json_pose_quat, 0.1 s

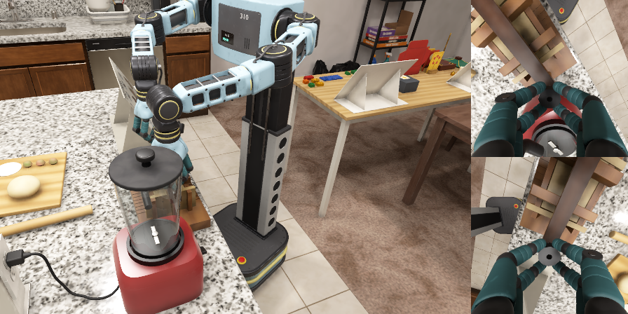R 530 43 183, -1 0 -100, 100 2 -1, 8, tips 19 -12 130, 19 12 130, -19 11 130, -19 -12 130. L 618 256 183, -4 -1 -100, -51 86 2, 9, tips 19 12 130, 19 -13 130, -19 -11 130, -19 13 130. Base. Camera 1023 826 729, -62 -55 -56, -69 73 5
{"right": {"position": [0.530, 0.043, 0.183], "rotation": [0.004, -0.701, -0.714, 0.005], "gripper": 0.008, "thumb": [0.019, -0.012, 0.130], "index": [0.019, 0.012, 0.130], "middle": [-0.019, 0.011, 0.130], "ring": [-0.019, -0.012, 0.130]}, "left": {"position": [0.618, 0.256, 0.183], "rotation": [0.022, 0.266, -0.964, -0.002], "gripper": 0.009, "thumb": [0.019, 0.012, 0.130], "index": [0.019, -0.013, 0.130], "middle": [-0.019, -0.011, 0.130], "ring": [-0.019, 0.013, 0.130]}, "base": [0.000, 0.000, 0.000]}

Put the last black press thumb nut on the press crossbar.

{"right": {"position": [0.529, 0.042, 0.181], "gripper": 0.000, "thumb": [0.018, -0.010, 0.130], "index": [0.021, 0.006, 0.128], "middle": [-0.017, 0.005, 0.127], "ring": [-0.017, -0.004, 0.127]}, "left": {"position": [0.618, 0.256, 0.180], "gripper": 0.000, "thumb": [0.019, 0.010, 0.129], "index": [0.020, -0.008, 0.128], "middle": [-0.018, -0.007, 0.128], "ring": [-0.018, 0.008, 0.128]}}
